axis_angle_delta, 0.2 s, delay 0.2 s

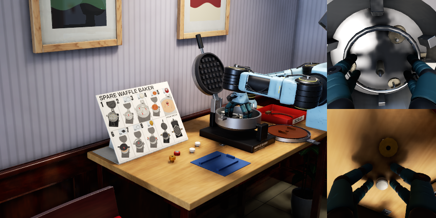R 580 -220 18, 0 0 -100, -85 -53 0, 32, tips 18 -24 131, 19 24 131, -19 24 131, -19 -24 131. L 501 -4 108, 4 -1 -100, 100 -5 4, 95, tips 18 56 132, 19 -55 132, -19 -53 133, -19 55 132. Base. Camera -495 1502 664, 68 -68 -28, -71 -71 1

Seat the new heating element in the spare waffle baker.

right position: -0.1 0.1 0.1; rotation: -0.69 -0.73 0.03 0.1; gripper: 3.2; thumb: 0.0 0.0 0.0; index: 0.0 0.0 0.0; middle: 0.0 0.0 0.0; ring: 0.0 0.0 0.0
left position: -0.4 0.1 2.2; rotation: 0.02 0.93 0.36 5.1; gripper: 10.9; thumb: 0.0 0.5 -0.2; index: 0.0 -1.0 -0.3; middle: 0.0 -2.4 -0.9; ring: 0.0 0.9 -0.3
base: 0.0 0.0 0.0
